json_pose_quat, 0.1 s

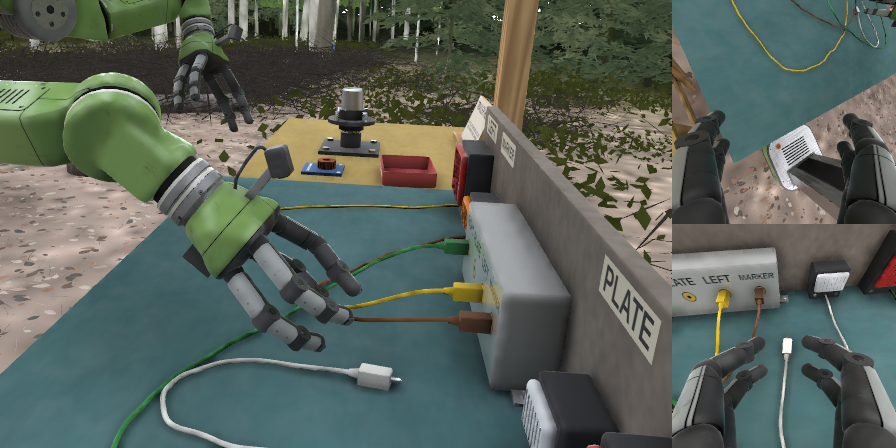R 613 -288 68, 79 -5 -61, -7 -100 0, 40, tips 18 -28 147, 18 28 147, -18 28 146, -18 -28 146. L 337 327 139, 33 -53 -78, -43 -82 38, 126, tips 18 74 147, 18 -74 147, -18 -74 147, -18 74 147. Base. Camera 660 -821 335, -8 94 -32, 99 10 4
{"right": {"position": [0.613, -0.288, 0.068], "rotation": [0.014, 0.898, -0.032, 0.439], "gripper": 0.040, "thumb": [0.018, -0.028, 0.147], "index": [0.018, 0.028, 0.147], "middle": [-0.018, 0.028, 0.146], "ring": [-0.018, -0.028, 0.146]}, "left": {"position": [0.337, 0.327, 0.139], "rotation": [0.244, 0.928, -0.172, 0.221], "gripper": 0.126, "thumb": [0.018, 0.074, 0.147], "index": [0.018, -0.074, 0.147], "middle": [-0.018, -0.074, 0.147], "ring": [-0.018, 0.074, 0.147]}, "base": [0.000, 0.000, 0.000]}

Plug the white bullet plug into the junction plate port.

{"right": {"position": [0.604, -0.293, 0.059], "rotation": [0.022, 0.899, -0.040, 0.436]}}
